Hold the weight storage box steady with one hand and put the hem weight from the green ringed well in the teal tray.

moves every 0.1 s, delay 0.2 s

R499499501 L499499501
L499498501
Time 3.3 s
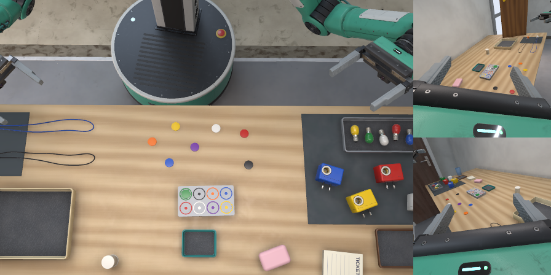C576 R395705323580507441441500419110e350758429 L575682322417507445452538579110e588745408

Re499502497 Le502501498
Re498505495 Le503503497
R500498501e497507493 Le505505496
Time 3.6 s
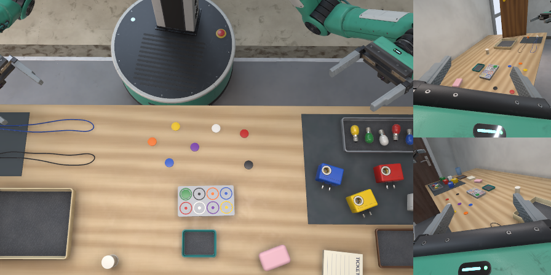C576 R395705323580507441441500419110e350757429 L575682322417507445452538579110e588745408

Re496508491 Le506506495
Re495510490 Le507507494
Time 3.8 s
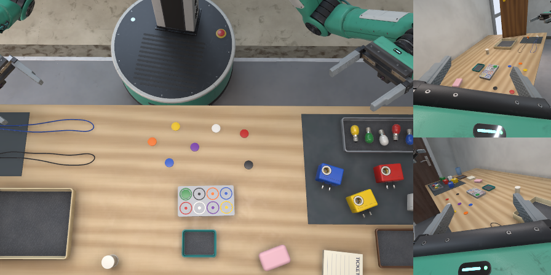C576 R395705323580507441441500419110e350758428 L575682322417507445452538579110e588745407

Re494512489 Le508508493
Re494512488 Le509508493
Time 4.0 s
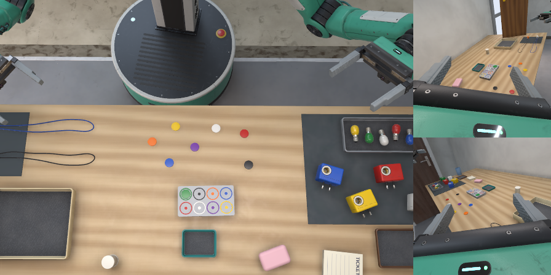C576 R395705323580507441441500419110e349760427 L575682322417507445452538579110e590747407

R499499502e494512487 Le509508493
Re495512487 Le509507493
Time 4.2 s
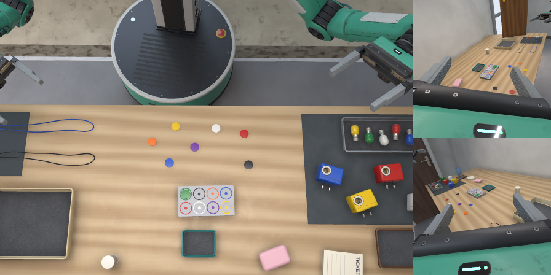C576 R395705323580507441441500419110e348763425 L575682322417507445452538579110e591748405

Re495511487 Le509507493
R499499501e495510488 Le508506494
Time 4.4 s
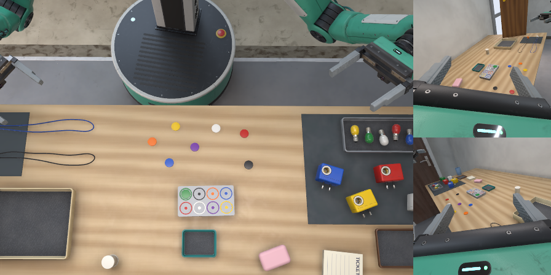C576 R395705323580507441441500419110e346765422 L575682322417507445452538579110e593750404

R499500501e496509489 Le507506495
Re497508491 Le506505496
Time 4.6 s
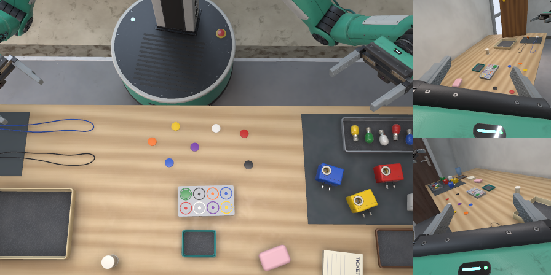C576 R395704323580507441441500419110e345768420 L575682322417507445452538579110e595752402

Re497506493 Le504504496
Re498504494 Le503503497
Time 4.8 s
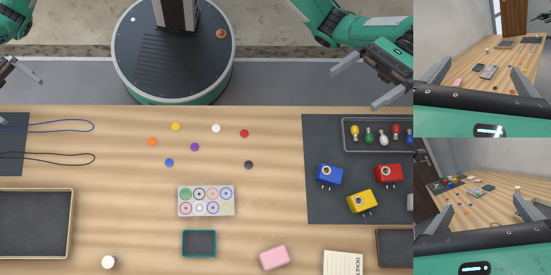C576 R395705323580507441441500419110e344770417 L575682322417507445452538579110e597753401

R499500501 L499500501
hold
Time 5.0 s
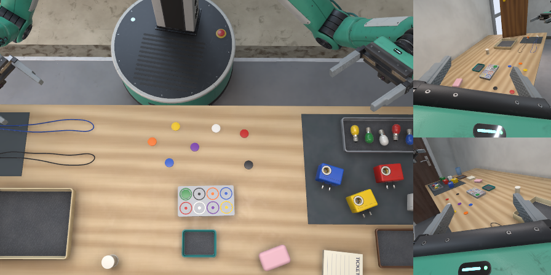C576 R395705323580507441441500419110e344771416 L575682322417507445452538579110e598754401

L499499502
L499499502
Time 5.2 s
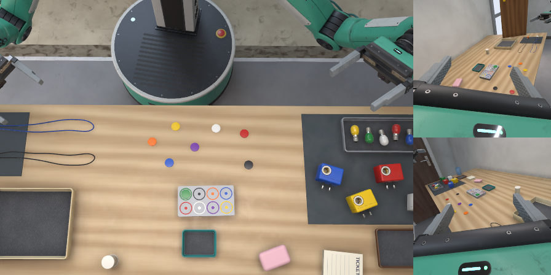C576 R395705323580507441441500419110e343771415 L575682322417507445452538579110e598754400

hold
hold
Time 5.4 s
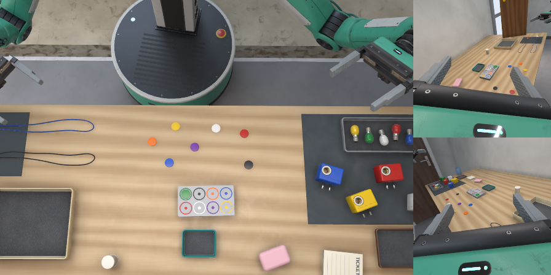C576 R395705323580507441441500419110e343771415 L575682322417507445451538579110e598754400

R511502496502502501494 L492505494502501497500
R524505491504505503484 L483512486504502494500
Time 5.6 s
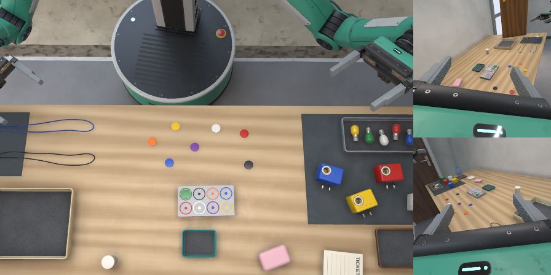C576 R395705323580507441441500419110e343771415 L575682322417507445451538579110e598754400

R536508485505507504500e511498482 L476519479506503492500
R542510482507508505490e516497476 L472523475507504490500
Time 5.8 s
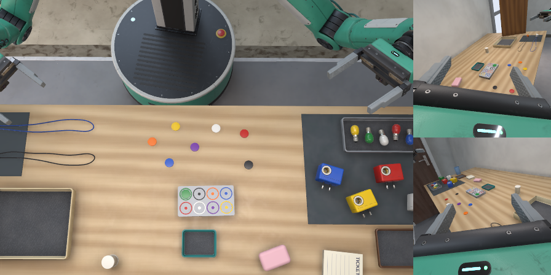C576 R398705322579509440439501420095e344771415 L573683320416511446453538580110e598754400

R545510481508509505500e521496472 L470525473508504489500
R545511481507509506490e524495471 L470525473509504489500
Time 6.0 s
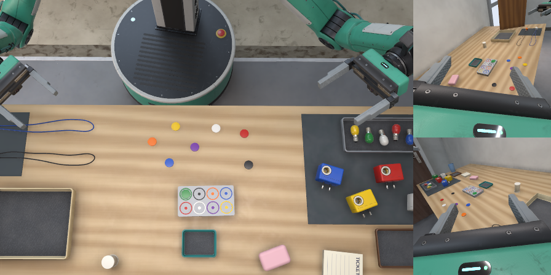C576 R407708318576514436435502424085e345771411 L568688315416518449458537583110e599752400

R545511481507509506500e528495470 L470525474508504490500
R545511481508509505490e532494469 L470524475508504489497
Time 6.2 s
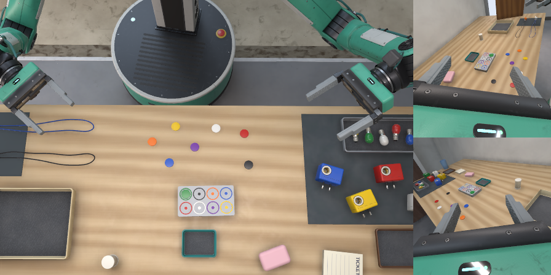C576 R417710314571521432430504428075e350770405 L561694309416528453464535586110e601748398

R545511481508509505500e535493470 L470525475508504489500
R544512481507509505490e538492472 L471525475508504489500
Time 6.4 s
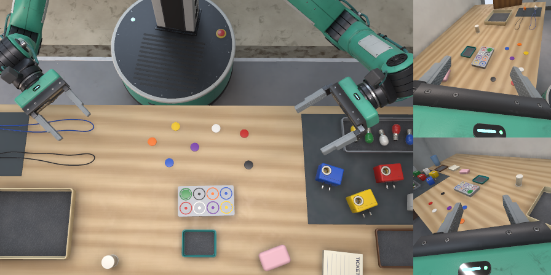C576 R426712309565527429426504433065e355769399 L555699303417537458469532590108e602744395

R544512481507509506500e539491473 L471526475508504489500e484491467
R544513481508509506490e540489474 L470526475508504489500
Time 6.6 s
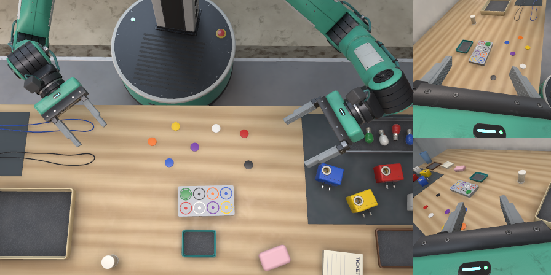C576 R436715305560534427421505438055e363767392 L549705298419547463474529592107e602740391

R543513481508509505500e541488476 L470526475508504489500
R543514481507509505490e542487479 L471527476508504489500
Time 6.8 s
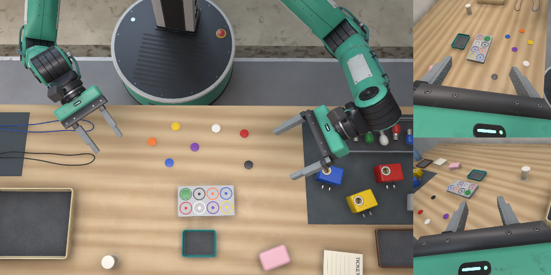C576 R446718300553540426417505444045e371766387 L543711292423555469480525595107e599738384

R543515481507509505500e534480478 L471527477508504489500
R544516481508509506500e521468474 L471528477508504489497
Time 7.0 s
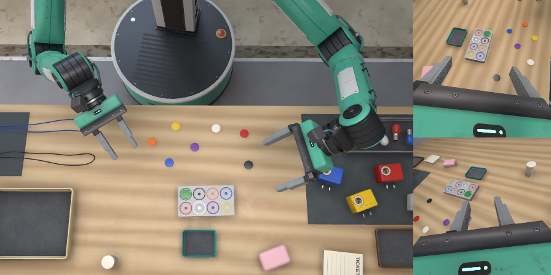C576 R455721296547547425414505450035e379763381 L537717287426563475485520597107e594737377

R542518481508509506500e513458471 L471529478508504489500
R539519481507508505500e513456473 L472529480508504489500
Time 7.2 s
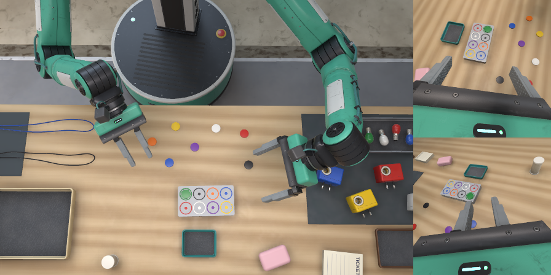C576 R465724291540552425410505456034e387759377 L531723282431570481489515598105e589735370

R535521481507508504500e516458477 L475529484507503490500
R530522483507507504500e520463482 L478528487506503491500
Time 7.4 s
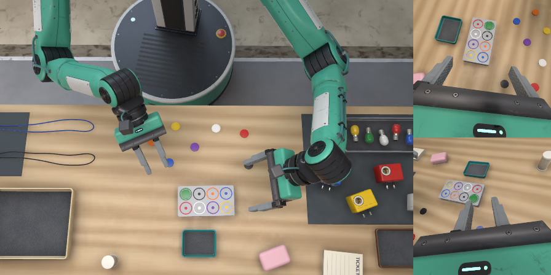C576 R474729287532558425408503462034e390751371 L525730277436576488493510599104e583734363

R520521486505506504500e517471487 L483524492505503493500
R511518490504504502500e510480492 L488518497504502494500
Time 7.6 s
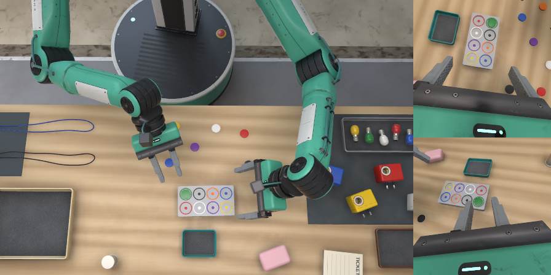C576 R481733283526563427405502467034e393742366 L520736274442581494496505600104e577733358

R504510495503502501500e504489496 L494509500
R500502500501501500500 L497502501
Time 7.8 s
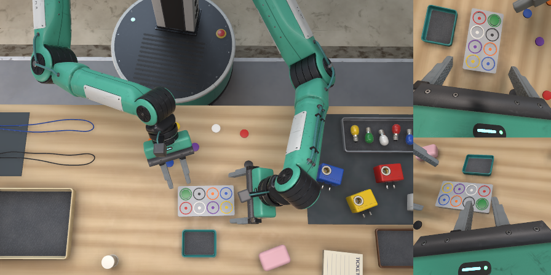C576 R485738280521566428404500471034e397735363 L517741272445584498499501600104e572733355

L499499501500500500500
hold
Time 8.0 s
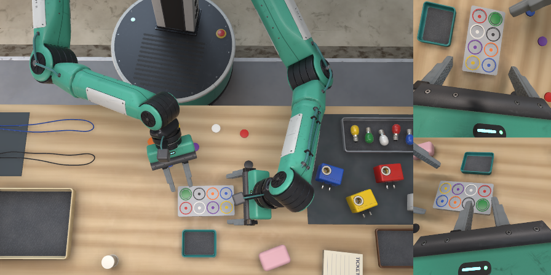C576 R486740279520567429404500472034e398733362 L516743272447585499499500600104e571733354

hold
hold
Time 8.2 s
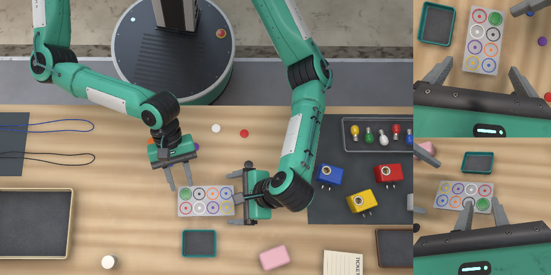C576 R486739279520567429404500473034e398733362 L516743272447585499499500600104e570733354

R499499501
L499498502
R498498501 L499497503
hold
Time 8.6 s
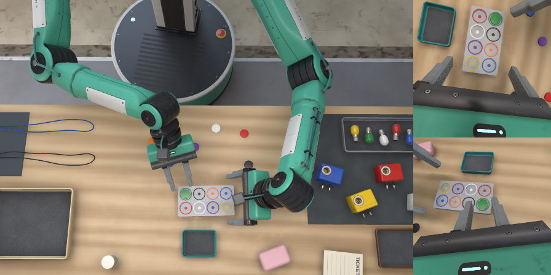C576 R486740279520567429404500473034e398733362 L516743272447585499499500600104e570733354

hold
L499499501
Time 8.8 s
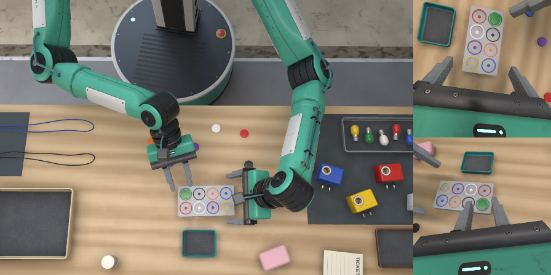C576 R486740279520567429404500473034e398733362 L516743272447585499499500600104e571733354

hold
R500501501 L498502501
R502504499e501496499 L497509500
R503508496e500491497 L495516500
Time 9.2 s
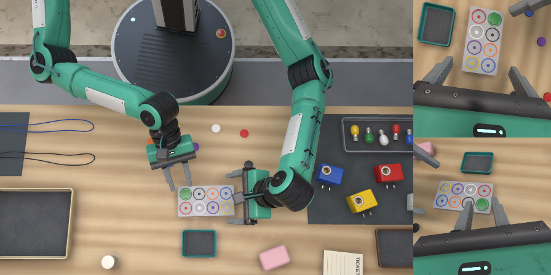C576 R486739279520567429404500473034e398733362 L516743272447585499499500600104e571733354

R503510494e499488496 L493521500500499500500
R503512493e499488496 L493521501
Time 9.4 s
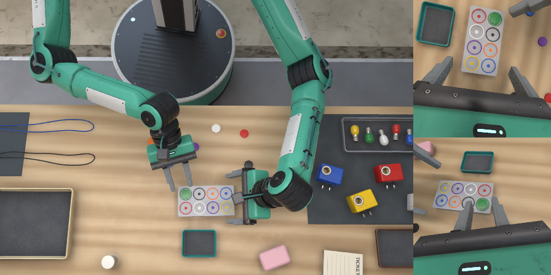C576 R486740279520567429404500473034e398732362 L515744272447585499499500600104e570734354

R503513494e502492497 L494516501
R502511495 L496508501500499500467
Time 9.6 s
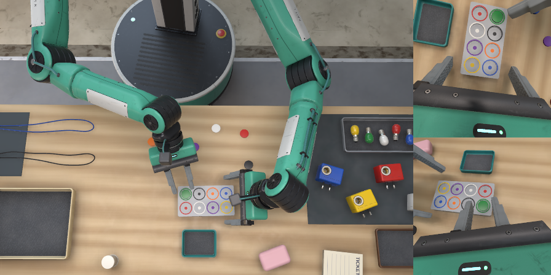C576 R487743277520567429404500473034e397730361 L514749272447585499499500600104e570736355

R502509497 L498503501
R500505499
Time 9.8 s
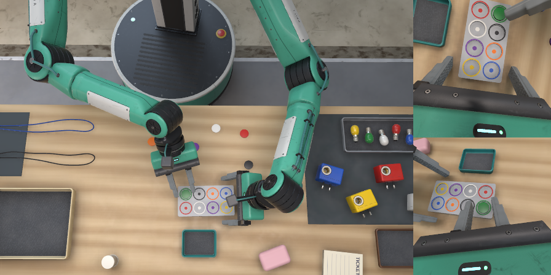C576 R488746275520567429404500473034e397728360 L513753272447585499498500600104e570738356

hold
L499499501
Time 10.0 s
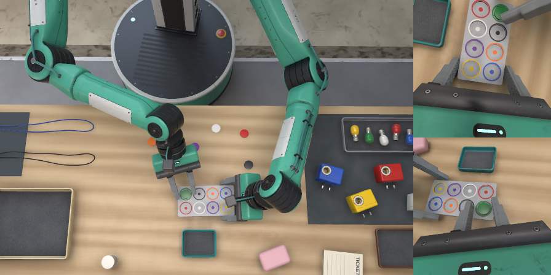C576 R488748274520567429404500473034e398728360 L513754272447585499498500600080e569738356

R500499501
hold
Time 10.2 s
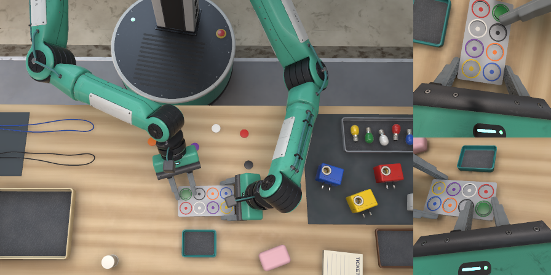C576 R488749274520567429404500472034e398728361 L513754272447585499497500600080e569738356

hold
hold
R499500501
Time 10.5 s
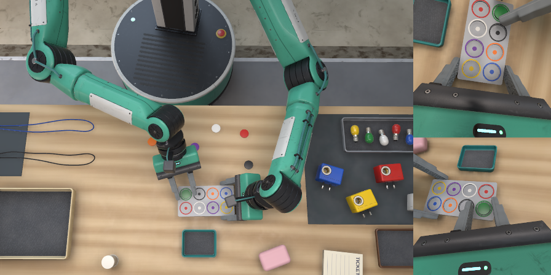C576 R488749274520567429404500472034e398728361 L513754272447585499497500600080e569738356

R499502501
R498503500
hold
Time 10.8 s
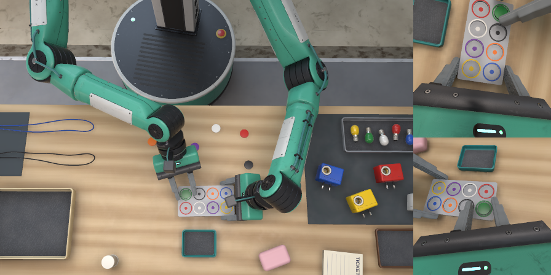C576 R488749274520567429404500472034e398729361 L513754272447585499497500600080e569738356

R499501501
hold
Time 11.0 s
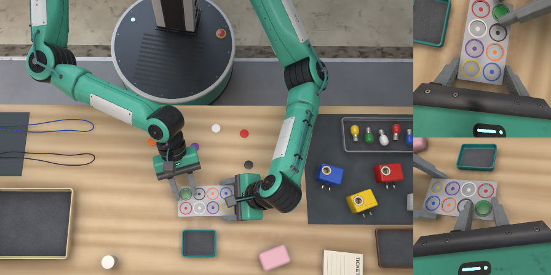C576 R488750274520567429404500472034e398729361 L513754272447585499497500600080e569738356

R500501501
R499501501
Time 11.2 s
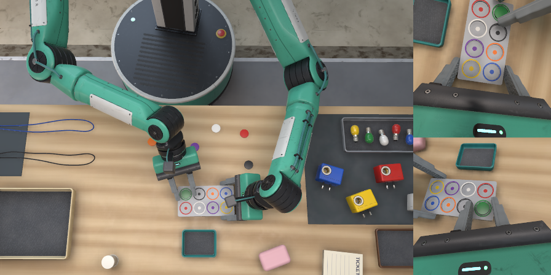C576 R488750274520567429404500472034e398729361 L513754272447585499498500600080e569738356

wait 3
R496501500500500500494
R494501499500500500487
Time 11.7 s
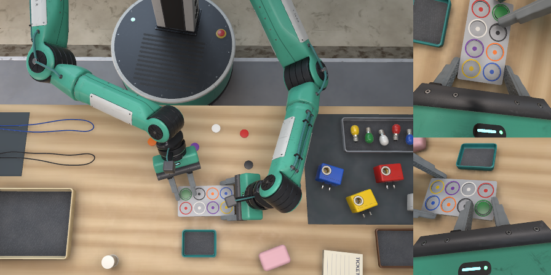C576 R488750274521567428404500472034e398729361 L513754272447585499497500600080e569738356

R494501499
R497501500
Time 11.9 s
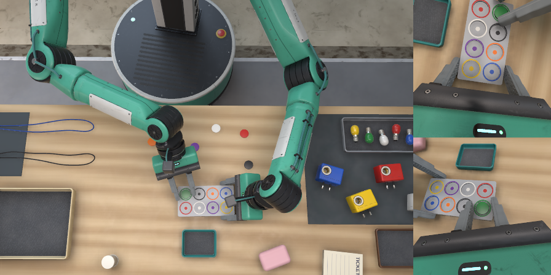C576 R488750274521567428404500472024e397729361 L512754272447585499497500600080e569738356

R502501501e504496499
R506501502e506493498
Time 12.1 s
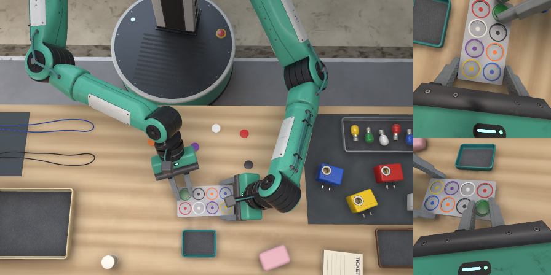C576 R487750274521566428404500472024e397730361 L512754272447585499497500600080e569739356

R506501503e506494498
Re504498499
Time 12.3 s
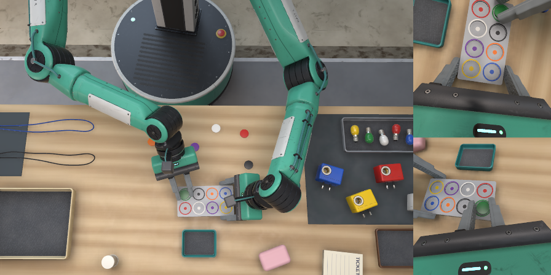C576 R488750274521567428404500472024e397729361 L512754272447585499497500600080e569739356

hold
hold
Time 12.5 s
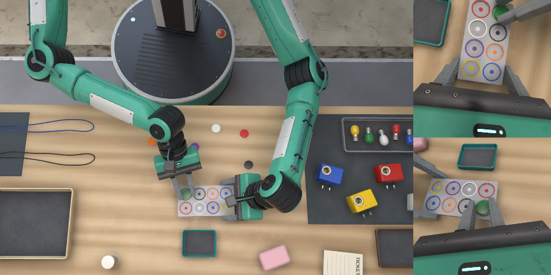C576 R489750274520567428404500473024e398727360 L513754272447585499498500600080e569738356

R501501501501499500490
R501501501501499500490
R501501502500500500490
